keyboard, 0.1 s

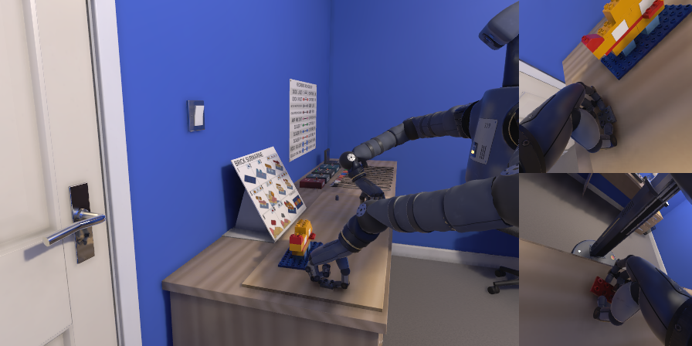R 436 413 1361, 0 100 0, 73 0 -68, 16, tips 18 23 108, 18 65 108, 6 44 68, -10 40 60, -21 40 55. L 158 434 814, 0 100 0, 89 0 -46, 17, tips 17 -23 108, 18 -65 108, 6 -45 63, -10 -43 56, -22 -42 51. Base. Camera 440, 0 18 98, 100 1 0

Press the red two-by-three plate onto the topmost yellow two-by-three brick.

R> a15 r9 s16 e5 x15 middle 0 0 -2 ring 0 1 -1 little 0 1 -1 L> x15
